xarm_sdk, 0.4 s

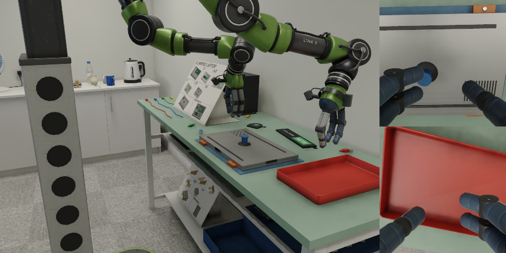R 556 -429 132, 0 0 -100, 97 26 0, 35, tips 0 -27 146, 12 25 147, -12 25 147. L 477 -77 144, 0 0 -100, 17 98 0, 39, tips 0 29 145, 12 -27 146, -12 -27 146. Base. Camera -142 -982 423, 42 86 -30, 90 -44 -1
right.set_servo_cartesian([556.0, -428.9, 132.0, -179.9, -0.1, 105.0])
right.set_gripper_position(236)
right.move_thumb(0.0, -26.7, 145.6)
right.move_index(11.5, 25.4, 146.7)
right.move_middle(-11.5, 25.3, 146.7)
left.set_servo_cartesian([477.2, -76.5, 144.3, -179.8, -0.1, 170.0])
left.set_gripper_position(265)
left.move_thumb(0.0, 28.9, 145.2)
left.move_index(11.5, -27.5, 146.1)
left.move_middle(-11.5, -27.5, 146.1)
base.move(0.0, 0.0, 0.0)

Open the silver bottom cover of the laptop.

right.set_servo_cartesian([554.5, -430.5, 132.1, -180.0, -0.1, 105.0])
right.set_gripper_position(238)
right.move_thumb(0.0, -27.0, 145.6)
right.move_index(11.5, 25.8, 146.8)
right.move_middle(-11.5, 25.6, 146.8)
left.set_servo_cartesian([474.9, -78.1, 145.3, -179.9, -0.1, 170.0])
left.move_thumb(0.0, 29.2, 145.2)
left.move_index(11.5, -27.8, 146.1)
left.move_middle(-11.5, -27.8, 146.1)
base.move(38.5, 1.7, -3.5)
